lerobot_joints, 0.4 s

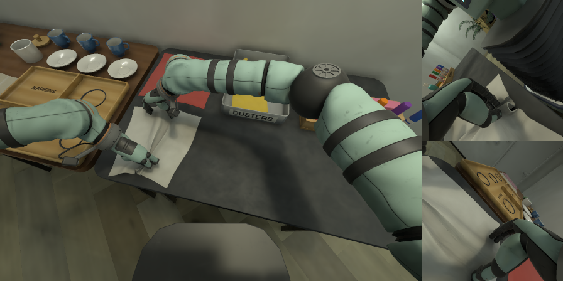R joints 95 15 -83 67 100 -46 7, 531 173 13, 4 2 -100, 25 97 3, 61, tips 12 -1 105, 18 72 106, 3 73 105. L joints 63 84 -68 129 124 -54 -46, 352 185 12, 3 -3 -100, 26 97 -2, 4, tips 12 -32 103, 17 -47 104, 3 -50 104. Torso joints 171. Base. Head 0 49. Camera 180 1 467, 48 0 -88, 0 -100 0
{"right_j1.pos": 95.5, "right_j2.pos": 14.8, "right_j3.pos": -82.5, "right_j4.pos": 66.5, "right_j5.pos": 99.5, "right_j6.pos": -46.0, "right_j7.pos": 6.6, "right_grip.pos": 76, "right_thumb_x.pos": 12.1, "right_thumb_y.pos": -1.2, "right_thumb_z.pos": 104.5, "right_index_x.pos": 17.6, "right_index_y.pos": 71.8, "right_index_z.pos": 105.6, "right_middle_x.pos": 3.5, "right_middle_y.pos": 73.0, "right_middle_z.pos": 105.5, "left_j1.pos": 62.6, "left_j2.pos": 83.6, "left_j3.pos": -68.1, "left_j4.pos": 128.9, "left_j5.pos": 124.3, "left_j6.pos": -54.5, "left_j7.pos": -46.3, "left_grip.pos": 5, "left_thumb_x.pos": 12.1, "left_thumb_y.pos": -32.5, "left_thumb_z.pos": 102.9, "left_index_x.pos": 17.4, "left_index_y.pos": -47.2, "left_index_z.pos": 104.0, "left_middle_x.pos": 3.1, "left_middle_y.pos": -50.5, "left_middle_z.pos": 104.3, "t1.pos": 171.2, "forward.pos": 0.0, "left.pos": 0.0, "turn_left.pos": 0.0, "pan.pos": 0.1, "tilt.pos": 48.7}

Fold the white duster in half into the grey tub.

{"right_j1.pos": 95.3, "right_j2.pos": 14.7, "right_j3.pos": -82.5, "right_j4.pos": 66.4, "right_j5.pos": 99.4, "right_j6.pos": -45.6, "right_j7.pos": 6.3, "right_grip.pos": 69, "right_thumb_x.pos": 12.9, "right_thumb_y.pos": 1.2, "right_thumb_z.pos": 105.1, "right_index_x.pos": 17.7, "right_index_y.pos": 68.8, "right_index_z.pos": 105.4, "right_middle_x.pos": 3.5, "right_middle_y.pos": 68.5, "right_middle_z.pos": 105.5, "left_j1.pos": 62.4, "left_j2.pos": 83.4, "left_j3.pos": -68.2, "left_j4.pos": 128.7, "left_j5.pos": 124.2, "left_j6.pos": -54.3, "left_j7.pos": -46.5, "left_grip.pos": 0, "left_thumb_x.pos": 14.2, "left_thumb_y.pos": -44.1, "left_thumb_z.pos": 98.6, "left_index_x.pos": 17.0, "left_index_y.pos": -40.2, "left_index_z.pos": 101.2, "left_middle_x.pos": 3.4, "left_middle_y.pos": -47.7, "left_middle_z.pos": 103.6, "t1.pos": 170.8, "forward.pos": 0.0, "left.pos": 0.1, "turn_left.pos": 0.0, "pan.pos": 0.2, "tilt.pos": 48.8}
